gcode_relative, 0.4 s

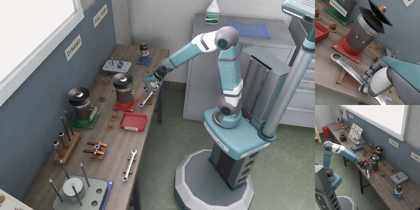R 317 -380 51, -8 1 -100, 61 -79 -6, 15, tips 15 27 125, 21 57 125, 4 57 125. Base. Camera 773 637 986, -32 -65 -68, -90 43 1

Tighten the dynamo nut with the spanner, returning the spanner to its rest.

G91 G1 X0.5 Y0.4 Z-15.2 A-1.8 B-0.9 C0.9 S0.4
